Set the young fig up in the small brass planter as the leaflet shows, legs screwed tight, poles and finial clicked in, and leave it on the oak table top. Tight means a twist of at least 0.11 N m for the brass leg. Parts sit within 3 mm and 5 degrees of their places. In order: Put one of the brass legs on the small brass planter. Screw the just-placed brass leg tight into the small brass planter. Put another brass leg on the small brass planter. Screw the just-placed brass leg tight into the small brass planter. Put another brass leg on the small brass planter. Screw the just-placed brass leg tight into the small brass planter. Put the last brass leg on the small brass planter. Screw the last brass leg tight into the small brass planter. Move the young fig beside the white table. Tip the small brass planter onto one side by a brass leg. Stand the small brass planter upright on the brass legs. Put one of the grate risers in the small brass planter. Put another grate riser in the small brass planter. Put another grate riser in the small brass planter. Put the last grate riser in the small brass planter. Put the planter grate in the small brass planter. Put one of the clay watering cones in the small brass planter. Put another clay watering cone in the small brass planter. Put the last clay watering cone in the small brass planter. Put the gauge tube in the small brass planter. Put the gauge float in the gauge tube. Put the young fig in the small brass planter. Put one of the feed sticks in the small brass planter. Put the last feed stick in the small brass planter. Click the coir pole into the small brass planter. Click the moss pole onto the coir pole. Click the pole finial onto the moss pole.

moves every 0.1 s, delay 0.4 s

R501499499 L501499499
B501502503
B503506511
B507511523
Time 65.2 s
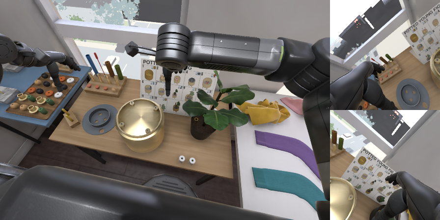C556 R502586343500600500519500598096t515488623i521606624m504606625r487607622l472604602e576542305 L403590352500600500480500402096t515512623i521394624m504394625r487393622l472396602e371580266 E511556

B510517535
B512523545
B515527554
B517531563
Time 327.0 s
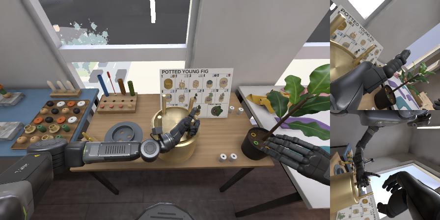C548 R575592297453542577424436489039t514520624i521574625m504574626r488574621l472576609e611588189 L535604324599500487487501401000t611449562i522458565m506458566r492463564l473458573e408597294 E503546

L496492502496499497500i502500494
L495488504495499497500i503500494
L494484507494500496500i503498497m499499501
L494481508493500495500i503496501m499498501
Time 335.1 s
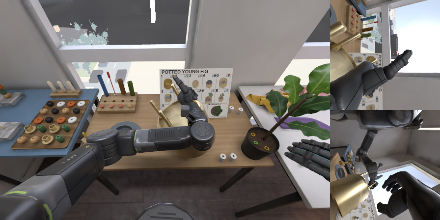C548 R587589291453542577424435489039t514520624i521574625m504574626r488574621l472576609e609586187 L523577360544464583570455444000t612452560i521459564m506460564r496469560l474460571e448596303 E503546

L465509497505502489500e466507489
L466511496505502490500e467507487
L467514495505502490500i501499502m499499501e468507485
L467515494505501489500e470508483
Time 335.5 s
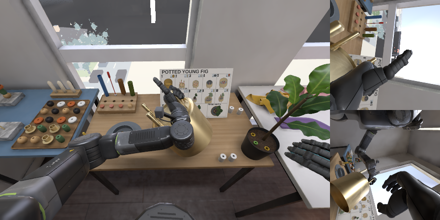C548 R587589291453542577424436489039t514520624i521574625m504574626r488574621l472576609e610586187 L507576361539455580559446440000t612452560i520459562m506460564r497470559l475461571e431599300 E503546

L476514495504500491500e480507486
L489507497m499499500
Li499500498
L502500500i499500497m500501499
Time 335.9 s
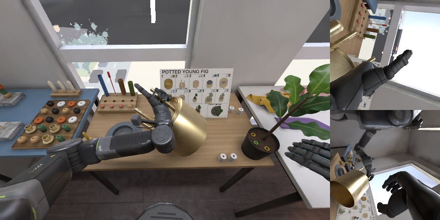C548 R587589291453542577424436489039t514520624i521574625m504574626r488574621l472576609e610586187 L494578359535446577551442436000t612452560i521458564m506460564r498471558l475461571e421601297 E503546

Li499501496
Li499501497
L499500501
Li500500501
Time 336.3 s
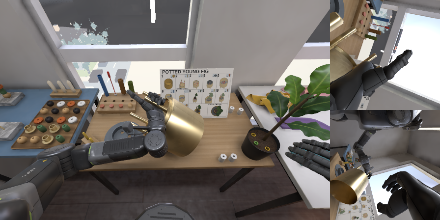C548 R587589291453542577424435489039t514520624i521574625m504574626r488574621l472576609e610586186 L489580357532442575548441435000t612452560i520458564m505459564r498471557l475461571e415602293 E503546

Li501499503
Li502498504
Li502498504
hold
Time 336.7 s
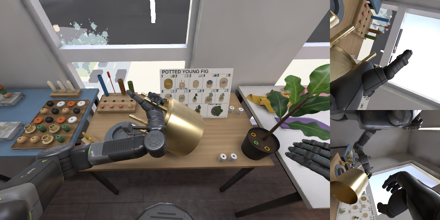C548 R587589291453542577424436489039t514520624i521574625m504574626r488574621l472576609e610586186 L489580357532442575548441435000t612452560i520459561m505460564r498472557l475461571e414602293 E503546

L499500500i500500499
L496500500499499498500i499501498
L493501500499499497500i499501498
L491502500500499496500
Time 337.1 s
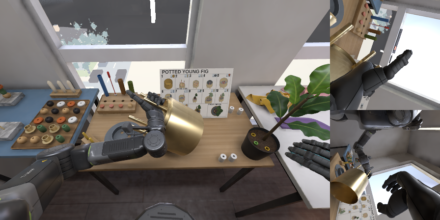C548 R587589291453542577424435489039t514520624i521574625m504574626r488574621l472576609e610586186 L489580357532442575548442434000t612452560i522457566m505460564r498472557l475461571e414602293 E503546

L486503500500498495500
L482504499499497493500i499501498
L479506498499496492500e491502493
L478507497500496492500i499501498
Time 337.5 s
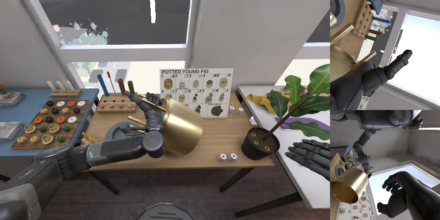C548 R587589291453542577424435489039t514520624i521574625m504574626r488574621l472576609e610586186 L486581357529441575547440435000t612452560i521458564m505460564r498472557l475461571e412602291 E503546

L478507497500497492500
L478508497499497491500
L478508497499496491500i501500502
L478508497500496491500i501499503
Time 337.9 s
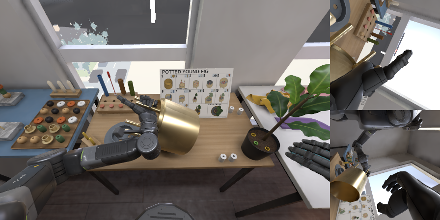C548 R587589291453542577424436489039t514520624i521574625m504574626r488574621l472576609e610586186 L477583356520439576544436437000t612452560i520459562m505460564r498472557l475461571e408603288 E503546

L478509496500497492500i502498504e489501490
L479510496500497491500e488500490
L480510496500498491500i501499500e489500490
L481511497500498491500i499500498e490501489
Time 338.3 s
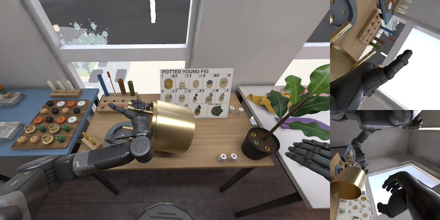C548 R587589291453542577424436489039t514520624i521574625m504574626r488574621l472576609e610586186 L468587354510437577538431439000t612452560i521458564m505460564r498472557l475461571e403605282 E503546

L483511498500498491500i499501498e492501490
L487510498500499491500
L493509499500499493500i499501498
L499508501499499494500
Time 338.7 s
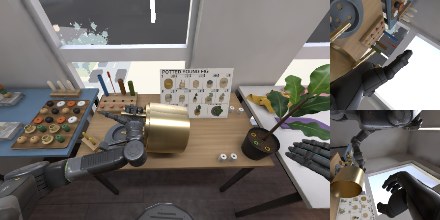C548 R587589291453542577424436489039t514520624i521574625m504574626r488574621l472576609e610586186 L459593352500436577532428439000t612452560i522457565m505460564r498472557l475461571e398605278 E503546

L507506502499500495500i499501499
L515504502499500495500
L522503503500500495500i500500501
L526502503500500496500i501500501
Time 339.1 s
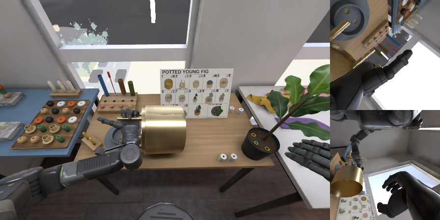C548 R587589291453542577424436489039t514520624i521574625m504574626r488574621l472576609e610586186 L455598352493435576526425439000t612452560i520458563m505460564r498472557l475461571e397606275 E503546

L526501503i501499502e524508510
L524499503499500498500i501499501e522506510
L518498503e517504508
L512498502
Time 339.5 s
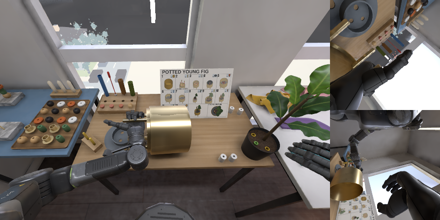C548 R587589291453542577424436489039t514520624i521574625m504574626r488574621l472576609e610586186 L462600352490435576522424438000t612452560i520458564m505460564r498472557l475461571e404610276 E503546

Li499501498
L502497501i498501497
Li498501497
hold
